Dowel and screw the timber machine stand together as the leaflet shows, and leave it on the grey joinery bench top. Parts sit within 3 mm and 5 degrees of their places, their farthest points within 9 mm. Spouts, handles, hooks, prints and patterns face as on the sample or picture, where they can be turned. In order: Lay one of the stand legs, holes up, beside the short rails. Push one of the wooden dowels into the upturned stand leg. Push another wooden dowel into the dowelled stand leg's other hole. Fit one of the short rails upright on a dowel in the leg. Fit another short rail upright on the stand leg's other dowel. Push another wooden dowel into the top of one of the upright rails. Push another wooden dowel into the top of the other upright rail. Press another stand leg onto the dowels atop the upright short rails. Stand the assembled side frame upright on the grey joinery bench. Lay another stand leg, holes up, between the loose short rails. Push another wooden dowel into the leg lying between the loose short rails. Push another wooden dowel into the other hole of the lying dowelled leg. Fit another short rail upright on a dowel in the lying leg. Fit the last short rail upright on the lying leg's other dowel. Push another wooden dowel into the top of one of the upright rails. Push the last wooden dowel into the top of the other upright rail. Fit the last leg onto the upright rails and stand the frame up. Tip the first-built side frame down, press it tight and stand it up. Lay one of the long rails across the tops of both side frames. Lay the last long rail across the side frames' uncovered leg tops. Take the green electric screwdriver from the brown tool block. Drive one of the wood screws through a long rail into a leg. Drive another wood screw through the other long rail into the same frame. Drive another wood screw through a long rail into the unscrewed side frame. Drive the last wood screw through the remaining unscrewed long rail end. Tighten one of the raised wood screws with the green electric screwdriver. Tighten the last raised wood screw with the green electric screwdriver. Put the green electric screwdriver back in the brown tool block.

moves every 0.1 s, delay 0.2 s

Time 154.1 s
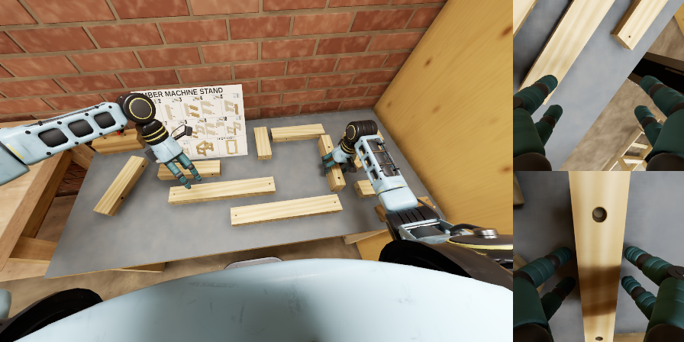C559 R580658347499600501400499495053t519465631i519535631m481534631r481465631e587601270 L442619316527592471566460436083t519550631i519450631m481451631r481550631e385552270

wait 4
R500500498
hold
hold
hold
R500488499
R500476499
R501465497501502500500
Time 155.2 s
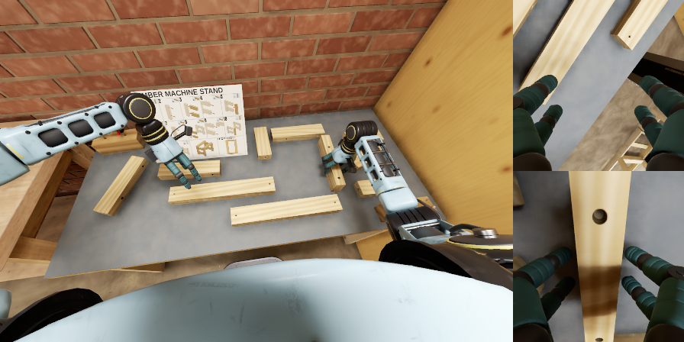C559 R580658347499600501400499495053t519465631i519535631m481534631r481465631e587601270 L442619316527592471566460436083t519550631i519450631m481451631r481550631e385552270

R503463494503504499500
R511466485505507498500e510502484
R520472476507511498500t500506500i500494500m500494500r500506500
R530480467509514497500t500512500i500488500m500488500r500512500
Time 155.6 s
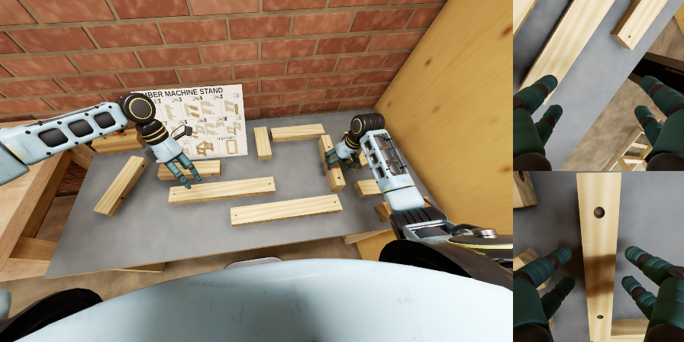C559 R581646346500600504400500498053t519465631i519535631m481534631r481465631e591600267 L442619316527592471566460436083t519550631i519450631m481451631r481550631e385552270

R538487461510516497500t500512500r500512500
R543493458511517496500t500512500i500489500m500488500r500511500
R545496457512518496500t500504499i500494499m500494499r500506499e505502440
R544499457512518496500t500518493i500473489m500473489r500527489e496502440
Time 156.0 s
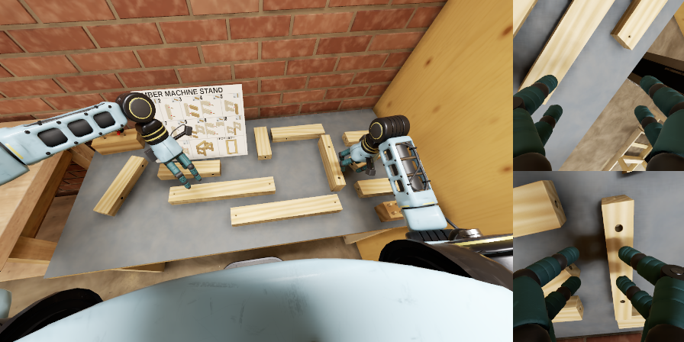C559 R589640337504599513401502512035t519475631i519526631m481526631r481474631e595601255 L442618316527592471566460436083t519550631i519450631m481451631r481550631e385551270

R544500456511519496500t500503500i500496500m500496500r500504500e490502442
R543501455511519496500t500500501i500499501m500499501r500501501e485500443
R542501453511519495500t500511496i500483493m500483492r500517493e479499445
R538502452511518495500t500497502i500505503m500505503r500495503
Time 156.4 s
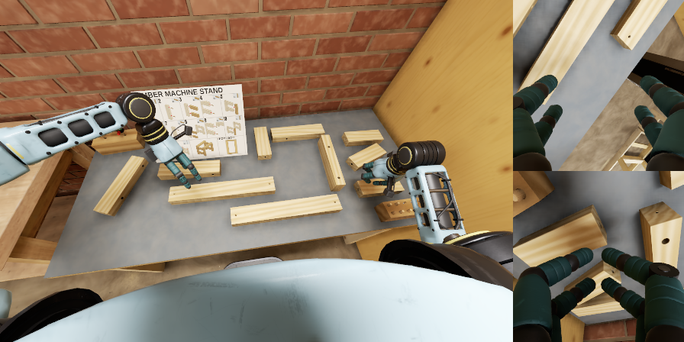C559 R604639323511596526406502533003t519489627i519509626m481508626r481491626e595602234 L442619316527592471566460436083t519550631i519450631m481451631r481550631e385552270

R534503452511517495500t500496502m500507503
R525506459509514496500
R516508469506510497500
R508507482503506498500
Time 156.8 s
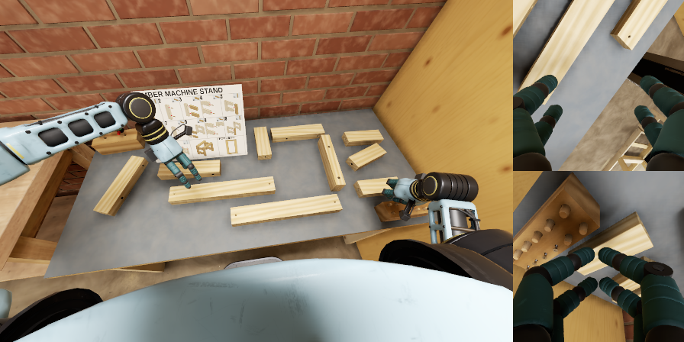C559 R620640306524590536416500555012t519485631i519513630m481513630r481486630e584601211 L442618316527592471566460436083t519550631i519450631m481451631r481550631e385552270

Ri500501500r500499500
hold
hold
hold
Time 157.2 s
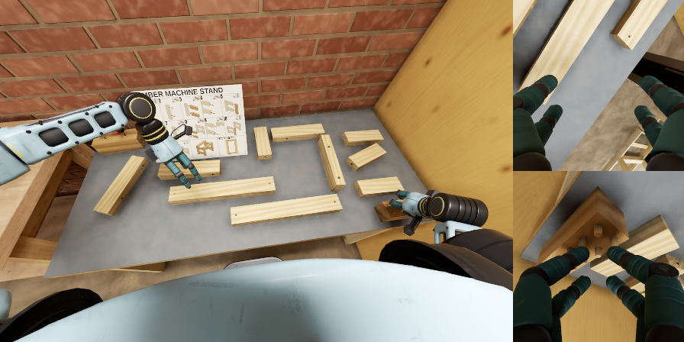C559 R623642300528588538420500561017t519483631i519517631m481516631r481483631e581600208 L442619316527592471566460436083t519550631i519450631m481451631r481550631e385552270

R499505499
R499510499
R499514500
R500515500
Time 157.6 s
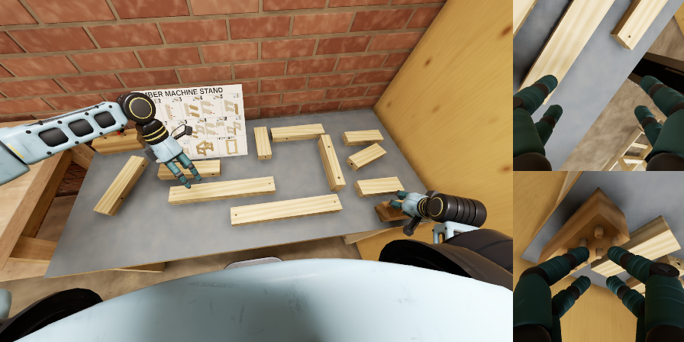C559 R623643300528588538421500561017t519483631i519517631m481517631r481483631e580600208 L442618316527592471566460436083t519550631i519450631m481451631r481550631e385552270

R500515499
R500514499
R500509499
hold
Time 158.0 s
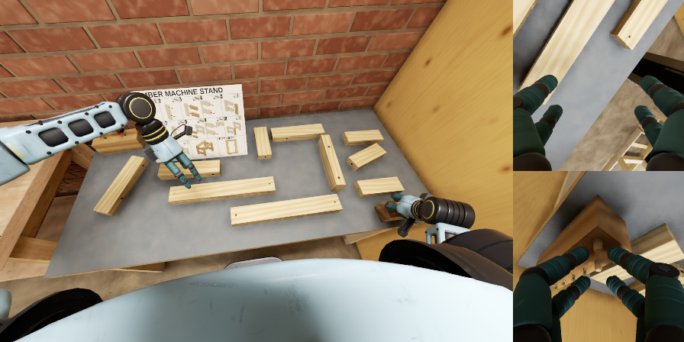C559 R623649300528588537421500561017t519483631i519517631m481517631r481483631e579601208 L442618316527592471566460436083t519550631i519450631m481451631r481550631e385552270

hold
Rt500505500i500496500m500495500r500505500
hold
Ri500495500m500495500r500505500
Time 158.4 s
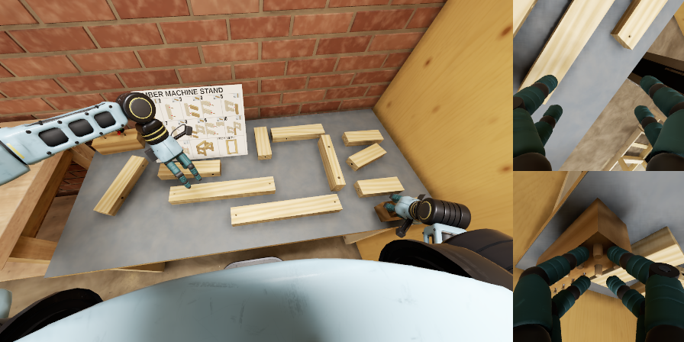C559 R623649300529588538421500561016t518484631i519516631m481516631r481484631e579601208 L442619316527592471566460436083t519550631i519450631m481451631r481550631e386552270

Rt500505500i500495500m500495500r500505500
Rt500505500i500495500m500495500r500505500
Rt501500500i500495500m500495500r500505500
Rt500499500i500499500m500495500r500505500
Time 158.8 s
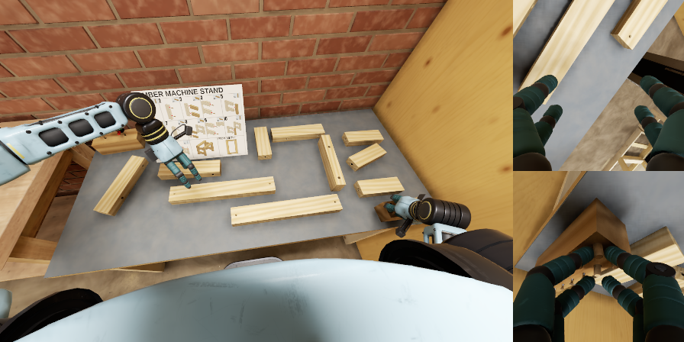C559 R623649300528588538421500561007t518489631i519513631m481510631r481490631e579601208 L443619316527592471566460436083t519550631i519450631m481451631r481550631e386552270

Rt500503499i500496499m500498499r500502499
Rt500507498i500492497m500494497r500506497
Rt500508497i500491496m500493496r500507496
hold
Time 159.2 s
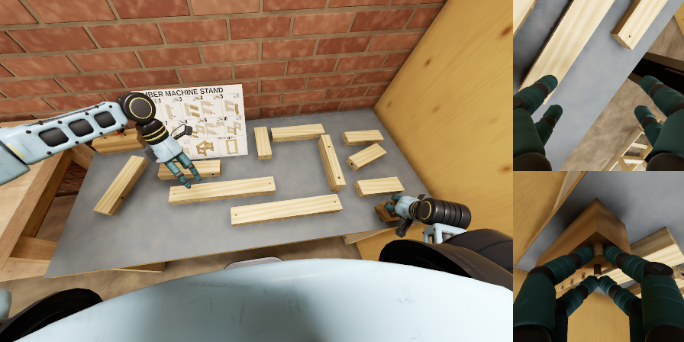C559 R623649300528588538421500561006t518490631i519512631m481507631r481493631e579601208 L442619316527592471566460436083t519550631i519450631m481451631r481550631e386552270

Rt500506498
Ri500491497
hold
hold
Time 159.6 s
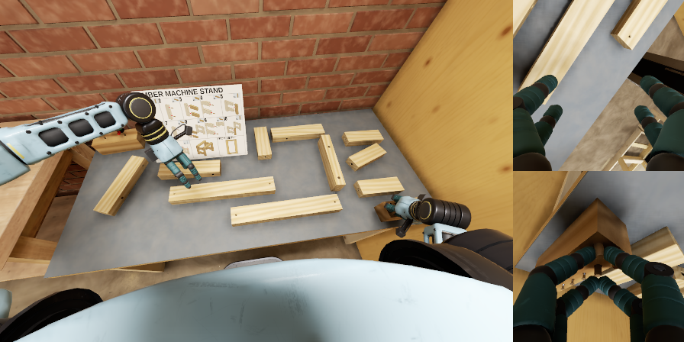C559 R623649300528588538421500561005t518491631i519512631m481506630r481494630e579601208 L442619316527592471566460436083t519550631i519450631m481451631r481550631e386552270

R500493499
R500485499
R500476499t500505498i500492497m500495498r500505498
R500473499t500503499i500494498m500497499r500503499
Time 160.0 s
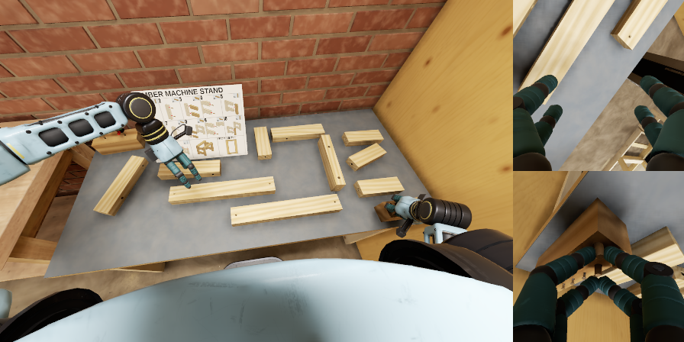C559 R623647300528588538421500561005t518491631i519512631m481506630r481494630e579601208 L442618316527592471566460436083t519550631i519450631m481451631r481550631e385552270

R498475503
R495480509e506503510
R489487523e508509521
R483493536e510513533
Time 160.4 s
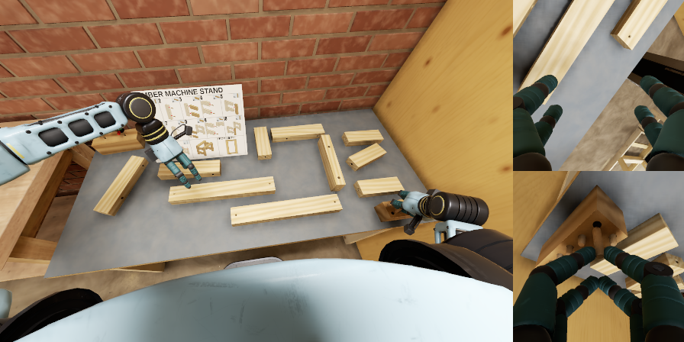C559 R622639301528588538421500561006t518490631i519512631m481506631r481493631e582600209 L442618316527592471566460436083t519550631i519450631m481451631r481550631e385552270

R478496549e512515544
R475498556e511514552
R472499559e509513557
R472499560e506510559
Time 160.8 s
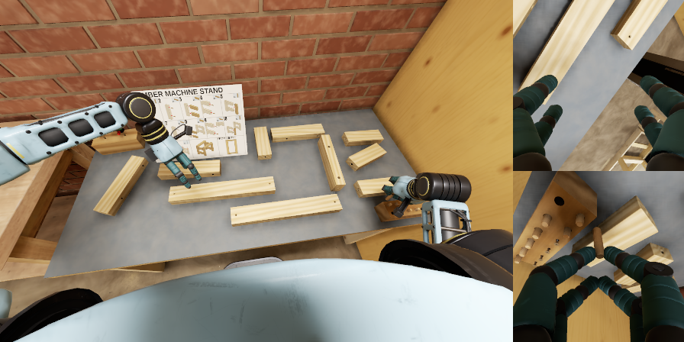C559 R615637316529588537421500561006t518490631i519512631m481506631r481493631e585605222 L442618316527592471566460436083t519550631i519450631m481451631r481550631e385552270

R471498559t500504498i500493497m500496498r500504498e501507560
R471498559t500505498i500492497m500495498r500505498e497504560
R469498559i500491497e492501560
R468498559t500506498m500494497r500507497e487499559
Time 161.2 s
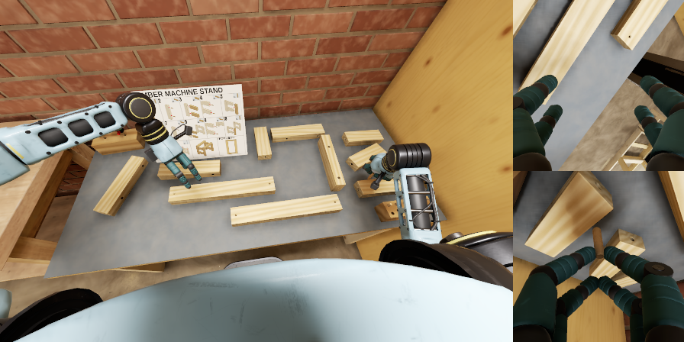C559 R605637337529588537421500561005t518491631i519512631m481506630r481493630e586608243 L442618316527592471566460436083t519550631i519450631m481451631r481550631e385552270

R465498558
R463499556i500491496
R462501553r500506497
R462502549
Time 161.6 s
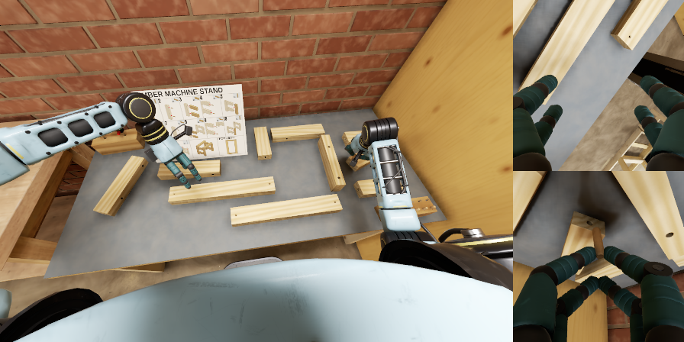C559 R594637358529588537421501561005t518491631i519512631m481506630r481494630e581607263 L442618316527592471566460436083t519550631i519450631m481451631r481550631e385551270

R467505538
R474507527
R484506514
hold
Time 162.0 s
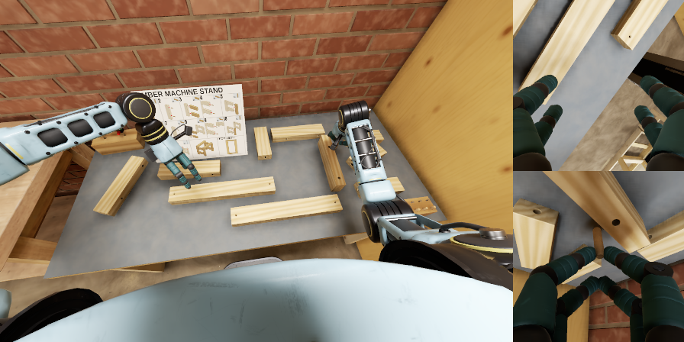C559 R583638372529588537421501561005t518491631i519512631m481506630r481494630e574603277 L443619316527592471566460436083t519550631i519450631m481451631r481550631e385551269

Rt500505498i500492497m500495498r500505498
Rt500503499i500494498m500497499r500503499
hold
R500500499
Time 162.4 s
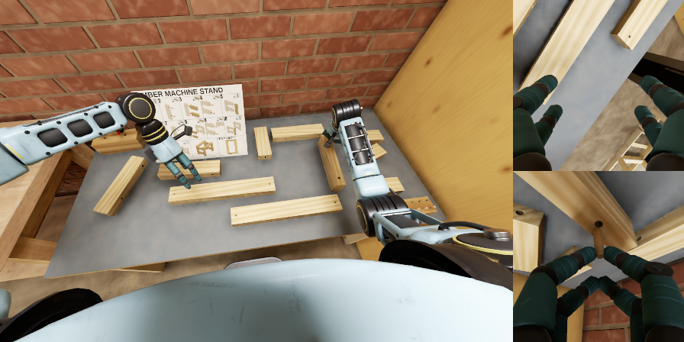C559 R581639374529588537421500561005t518491631i519512631m481506630r481493630e573603278 L442618316527592471566460436083t519550631i519450631m481451631r481550631e385551270

R501502499502499503500
R502505498504499505500
R502505498505500505500
R501505498504500504500
R500504499
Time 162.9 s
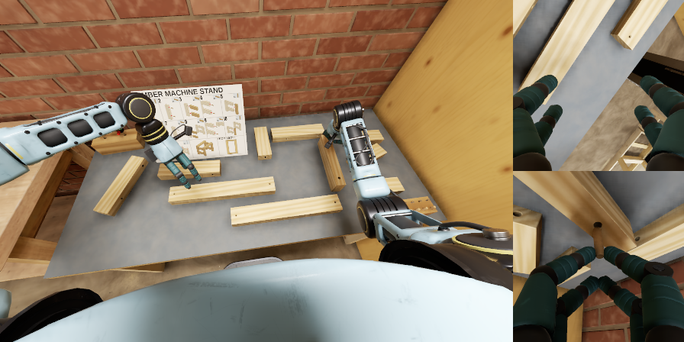C559 R581640374525588540420496560006t518490631i519512631m481506631r481493631e573604276 L443618316527592471566460436083t519550631i519450631m481451631r481550631e385551269

R500505499
R500505499
R500505499
hold
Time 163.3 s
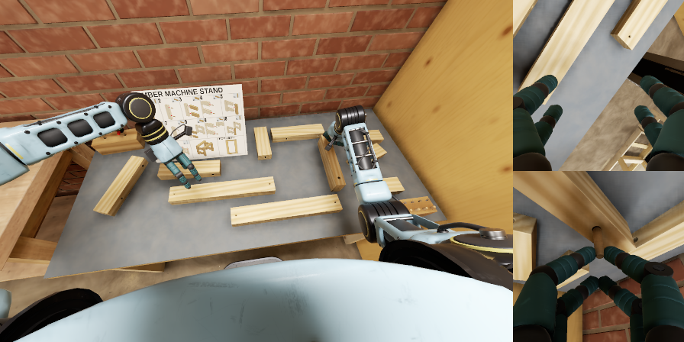C559 R581642374523588542420492560006t518490631i519512631m481506631r481493631e574604275 L442618316527592471566460436083t519550631i519450631m481451631r481550631e385551270

hold
hold
Rt500505498i501493497m500496498r500504498
Ri501492497m500495498r500505498
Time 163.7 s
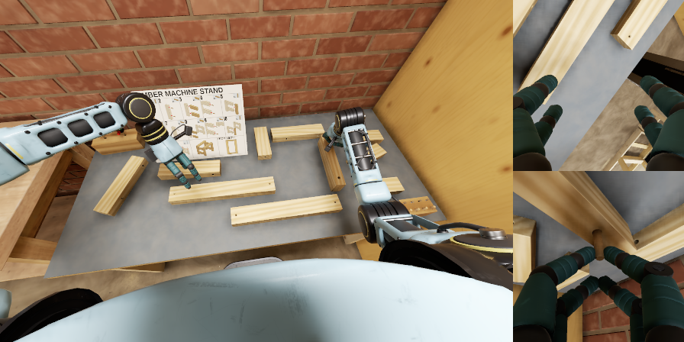C559 R581643374523588542420492560005t518490631i519512631m481506630r481493630e573604275 L442618316527592471566460436083t519550631i519450631m481451631r481550631e385551270

Rt500504498i500494498m500496498r500504498
Rt500501499i500498499m500499499r500501499
Rt500499500i500501500m500501500r500499500
Rt500497500i500503500m500503500r500497500
Rt500495500i500505500m500505500r500495500
hold
Ri500501500m500505500r500495500
Ri500499500m500504500
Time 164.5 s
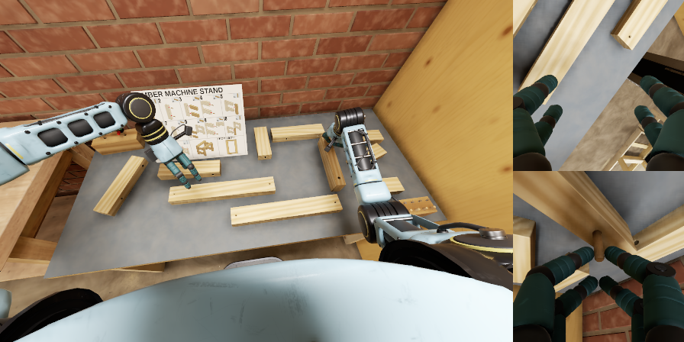C559 R581643374523588542420492560011t518487631i519515631m481509630r481491630e573604275 L442618316527592471566460436083t519550631i519450631m481451631r481550631e385551270

Rm500503501
Rr500498501
hold
R500494499m500501500
R500488499
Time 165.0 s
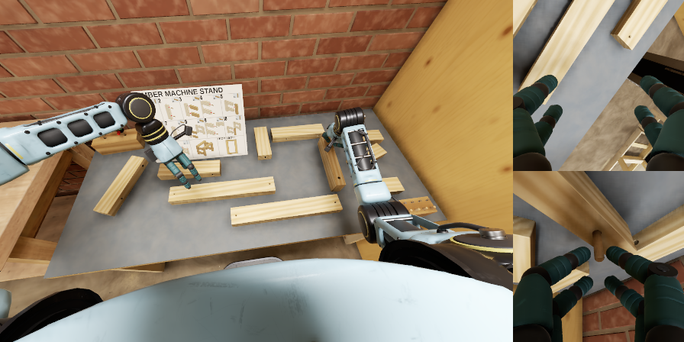C559 R581643374523588542420492560015t518485631i519516631m481515631r481485631e573604275 L442618316527592471566460436083t519550631i519450631m481451631r481550631e385551270

R500484499
R500484499
R500489499
R500494499
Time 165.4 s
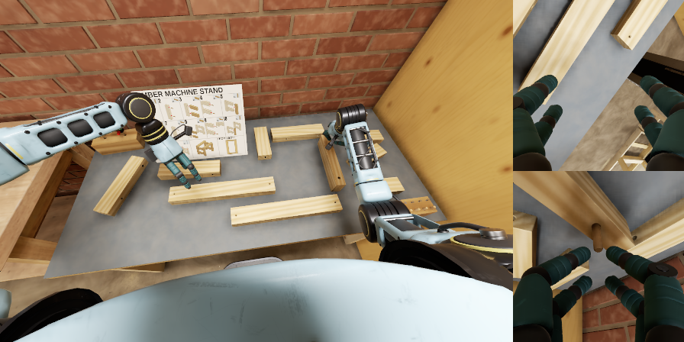C559 R581639374523588542420492560015t518485631i519515631m481515631r481485631e574604275 L442618316527592471566460436083t519550631i519450631m481451631r481550631e385551270

hold
Rt500505500i500495500m500495500r500506500
hold
Rt500505500i500495500m500495500r500506500
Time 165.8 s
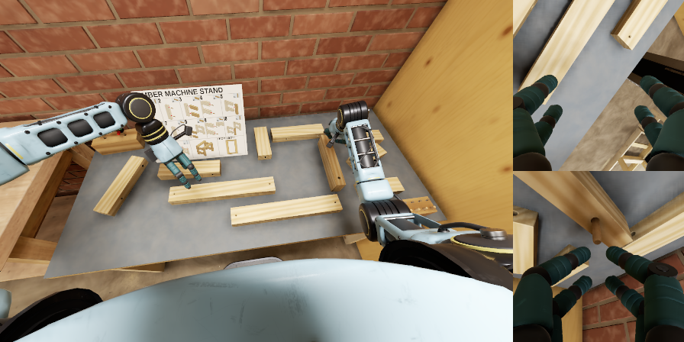C559 R581638374523588542420492560013t518485631i519515631m481515631r481486631e574604276 L442618316527592471566460436083t519550631i519450631m481451631r481550631e385551269

Rt500505500i500495500m500495500r500506500
Rt500505500i500495500m500495500r500506500
Rt500505500i500495500m500495500
Rt500503499i500496499m500496499r500504498
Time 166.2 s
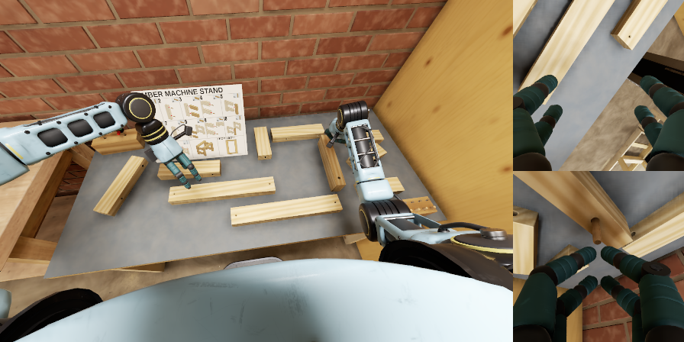C559 R581638374523588542420492560002t518491631i519509631m481509631r481492632e574604276 L442618316527592471566460436083t519550631i519450631m481451631r481550631e385551270

Rt500509496i500486494m500486494r500515493
Rt500511495i500483492m500483492r500518491
R500502499t500504498i500494497m500494497r500507497
R500506499t500502499i500496498m500495498r500505498
R500508499
R500509499
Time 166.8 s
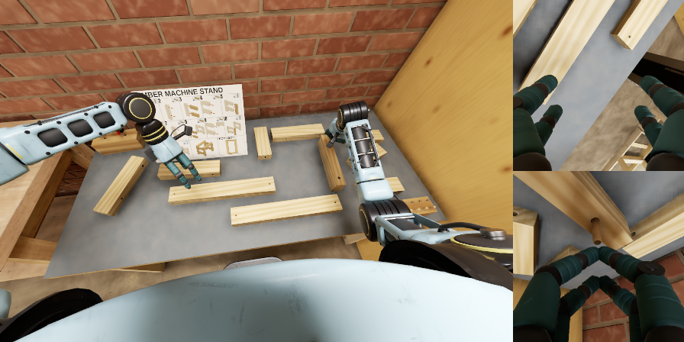C559 R581638374523588542420492560000t518495631i519506631m481507631r481495631e574604276 L442618316527592471566460436083t519550631i519450631m481451631r481550631e385551270

R500508499m500495498
R500509499t500506497i500490495m500490495r500510495
R500511499t501513493i500479488m500479488r500521487
R500512500t501519488i500470479m500470479r500530478
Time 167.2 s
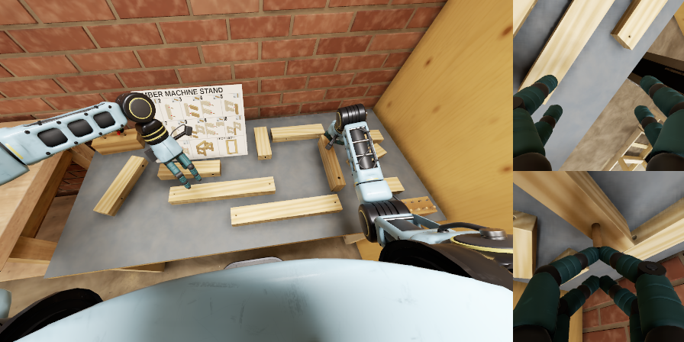C559 R581641374523588542420492560000t518494631i519507631m481507631r481495631e574604275 L443618316527592471566460436083t519550631i519450631m481451631r481550631e385551270

R500514500t501520489i500470480m500470480r500530479
R500515500t501519489
R500516500
R500518500
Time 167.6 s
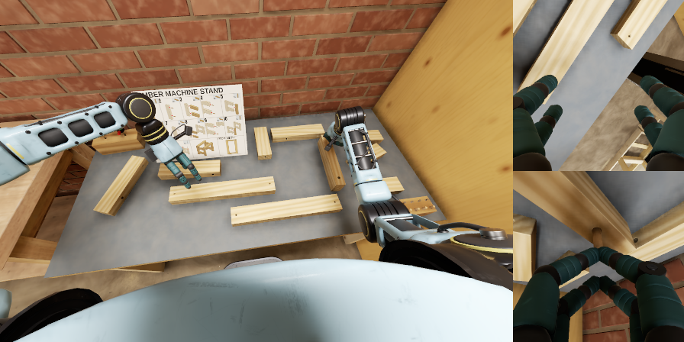C559 R581643375523588543420492560000t518495630i519505630m481506631r481496630e574604276 L443619316527592471566460436083t519550631i519450631m481451631r481550631e386552271

R500519500
R500520500
R500519500i500471481
L502500502500500500500
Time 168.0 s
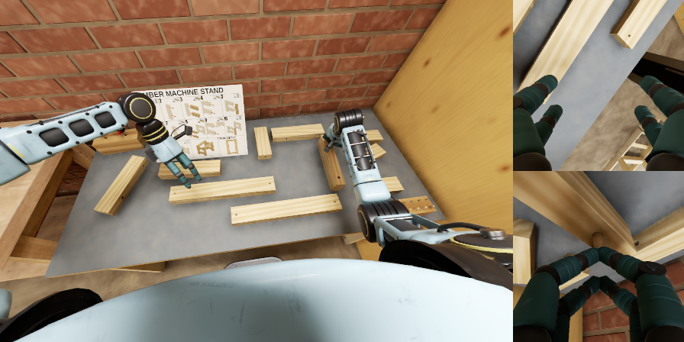C559 R581645376523587543420491560000t518495629i519505630m481506631r481496630e574604277 L443619317528592472565460436083t519550631i519450631m481451631r481550631e386552272

hold
hold
R500505500t501528481i500460465m500459464r500541463
R500493499t501536469i500453445m500452444r500547443 L501500502
R503485496t501537468i500453443m500452442r500547441
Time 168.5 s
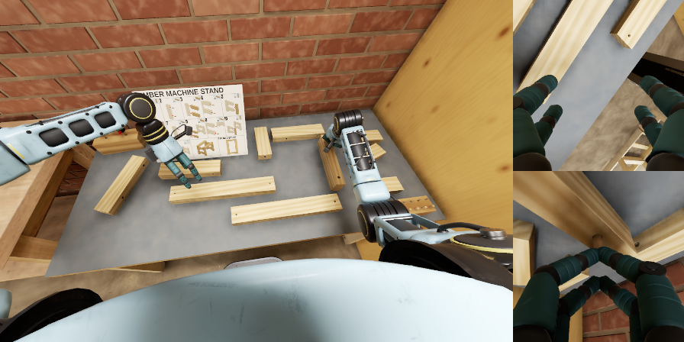C559 R581645376523587543420491560000t517495629i519505630m481506631r481496630e574604277 L443619317528592472565460436083t519550631i519450631m481451631r481550631e386552272

R508479490t501536468i500453444r500547442
R518481475500500499500t501527480i500460462m500459461r500540461
R528487462t501506495i500485490m500484489r500514489e516508471
R537494454499500498500t500489502i500509501m500508500r500489500
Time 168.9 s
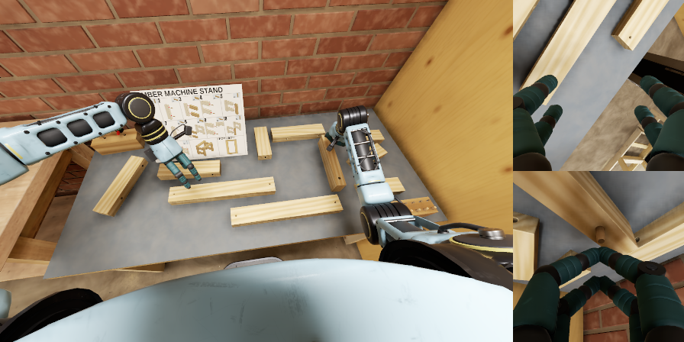C559 R582640372523588542420492560000t518496629i519505630m481505630r481497630e575604273 L442618316528592471565460436083t519550631i519450631m481451631r481550631e385551269

R542499450t500487502i500512501m500511501r500487501
R544501448
R545501446498501499500
R544500445498501498500
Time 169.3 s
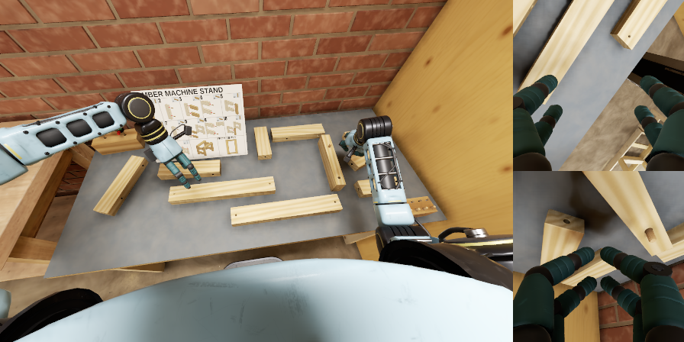C559 R597638355524588542420494560013t518485631i519514631m481514631r481486631e583608257 L442618316528592471565460436083t519550631i519450631m481451631r481550631e385551269

R543500444
R542500444499500498500m500501500e509494450 L500500499
R541501443498500498500e504493450
R538502441
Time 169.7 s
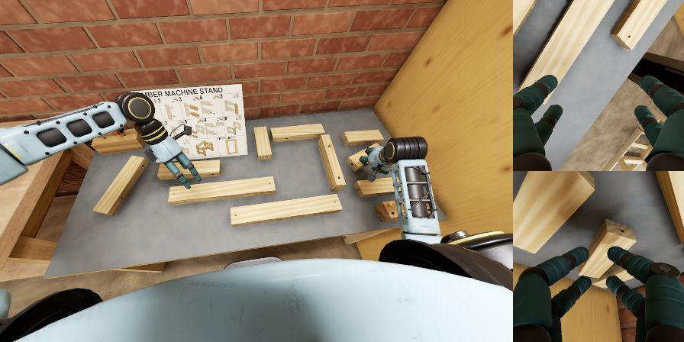C559 R612638336525588540420495560018t518483631i519517631m481516631r481484631e589606239 L442618316528592471565460436083t519550631i519450631m481451631r481550631e385551270

R536502440
R532503439498501498500
R528504441
R521506451
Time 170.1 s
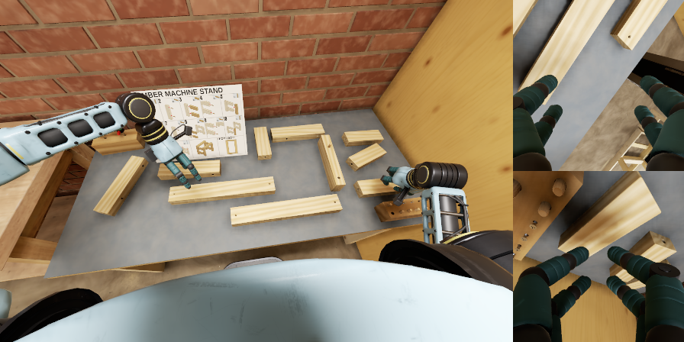C559 R624639316526588539420498560018t518483631i519517631m481517631r481484631e589603221 L442619316528592471565460436083t519550631i519450631m481451631r481550631e385552270

R514507463
R507506478
hold
hold
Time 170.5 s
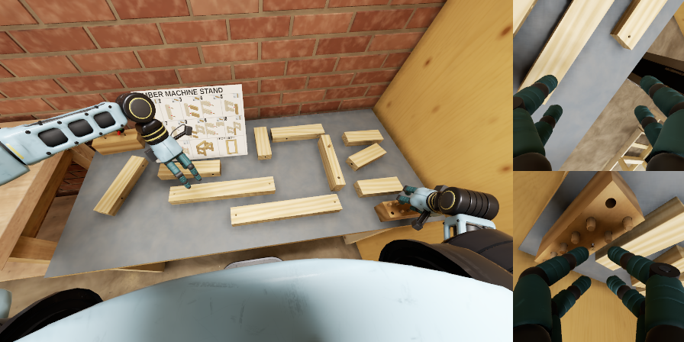C559 R630642302528588538420499560018t518483631i519517631m481517631r481484631e585599210 L442619316528592471565460436083t519550631i519450631m481451631r481550631e385552270

hold
R500505499499500499500
R499510499
R499513499
R499514499
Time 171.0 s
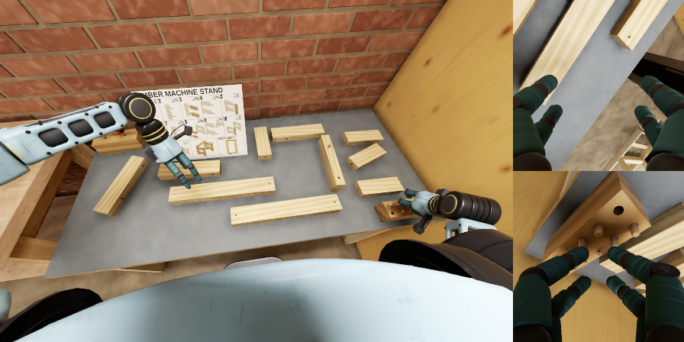C559 R630642301528588538420500560018t518483631i519517631m481517631r481484631e585599210 L442619316528592471565460436083t519550631i519450631m481451631r481550631e385552270

R499514499e494505502
R499514499
hold
R500504499
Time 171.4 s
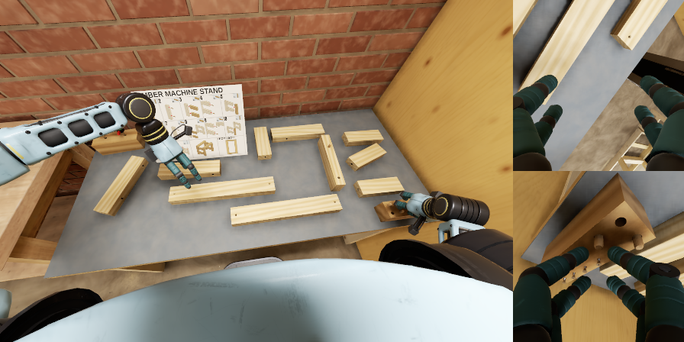C559 R630648301528588537420500560018t518483631i519517631m481517631r481484631e583601210 L442619316528592471565460436083t519550631i519450631m481451631r481550631e385552270

hold
Rt500504500i500496500m500494500r500505500
hold
Rt500505500r500505500
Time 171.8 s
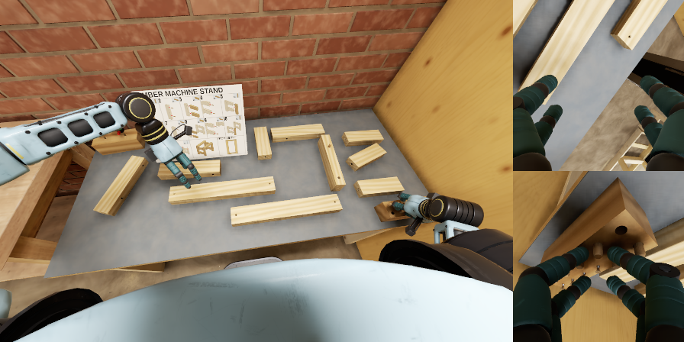C559 R630649301529588537420500560018t518483631i519517631m481517631r481484631e583601211 L442618316528592471565460436083t519550631i519450631m481451631r481550631e385552270

Rt500505500i500496500m500494500r500505500
Rt500505500i500496500m500494500r500505500
Rt500505500i500496500m500494500r500505500
Rt501500500i500495500m500495500r500505500
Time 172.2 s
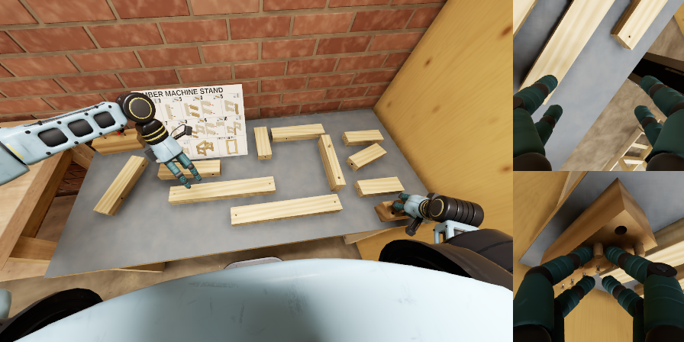C559 R630649301528588537420500560009t518489631i519514631m481510631r481490631e583601211 L442618316528592471565460436083t519550631i519450631m481451631r481550631e385552270

Rt500502499i500496499m500497499r500503499
Rt500505498i500492497m500492496r500508496
Rt500506497i500492496
Rt500507498i500491497m500492496r500508496
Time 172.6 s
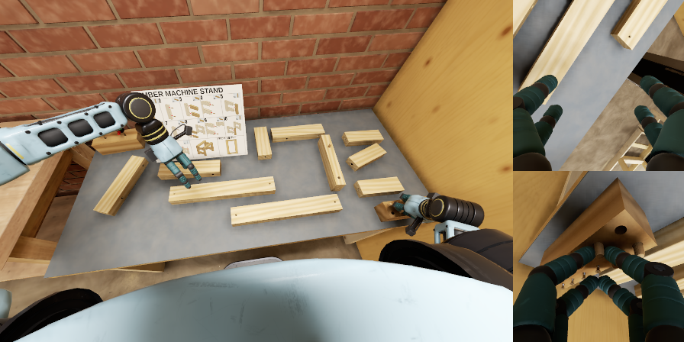C559 R630649301528588537420500560007t519490631i519513631m481506632r481493632e583601211 L442618316528592471565460436083t519550631i519450631m481451631r481550631e386552270

hold
hold
Rt500505498i500491497
hold
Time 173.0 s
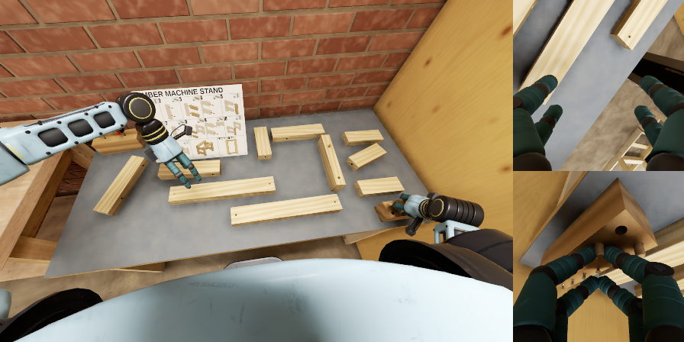C559 R630649301528588537420500560005t518491631i519512631m481505631r481493631e583601211 L442618316528592471565460436083t519550631i519450631m481451631r481550631e385552270

hold
R500494499
R500486499
R500477499i500492497m500493497r500506497
R499474499t500503499i500494498m500496498r500504498
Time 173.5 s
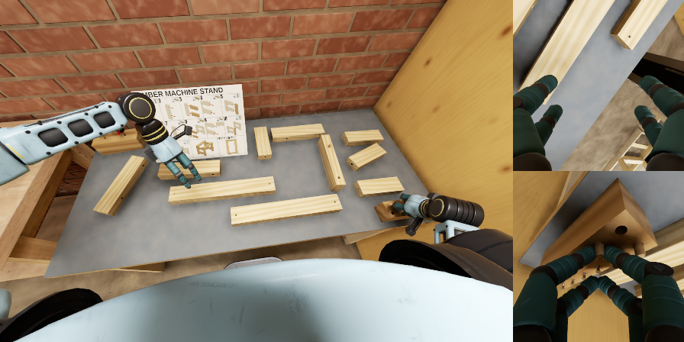C559 R630648301528588537420500560005t518491631i519512631m481505631r481493631e584601210 L442618316528592471565460436083t519550631i519450631m481451631r481550631e385552270

R498474501
R494477505500501500500
R485483514500503500500
R474490524501505500500
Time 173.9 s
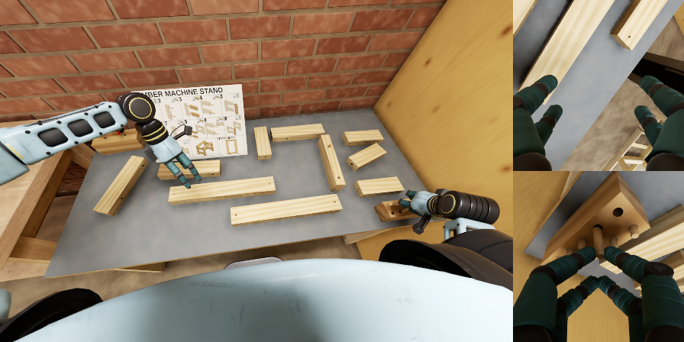C559 R630640301529588537420500560006t518491631i519513631m481506631r481493631e586599210 L442618316528592471565460436083t519550631i519450631m481451631r481550631e385552270

R464496534501506501500
R458499541501507501500e496518538
R454500544501508501500
R452501544502508501500
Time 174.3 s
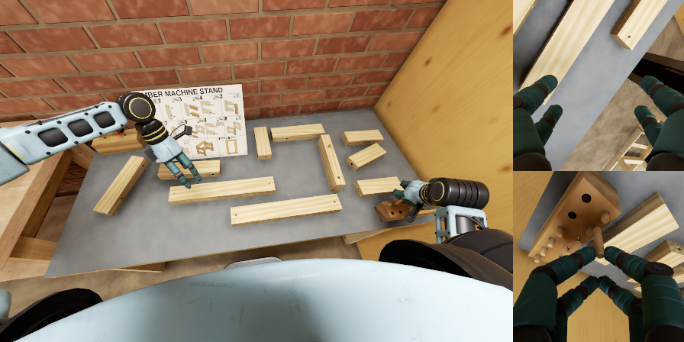C559 R620637310530588536424500565006t518491631i519513631m481506631r481493631e586604219 L442618316527592471566460436083t519550631i519450631m481451631r481550631e385552270

R450500541502508502500
R448500538502508502500
R447501532501508502500
R447503526502507501500
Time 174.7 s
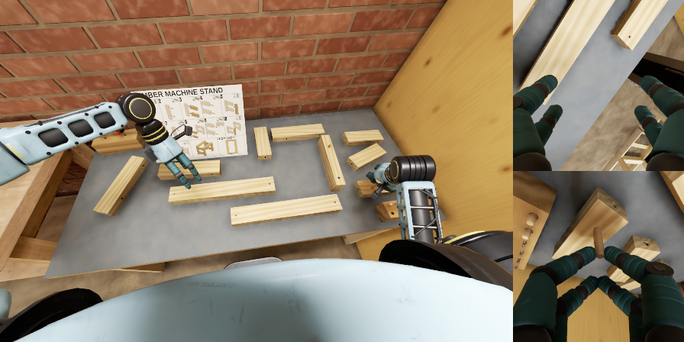C559 R604637325533588534431498573006t518491631i519513631m481506631r481493631e582610235 L442619316527592471566460436083t519550631i519450631m481451631r481550631e385552270

R455505517501506501500
R466507510501504501500
R481506504
hold
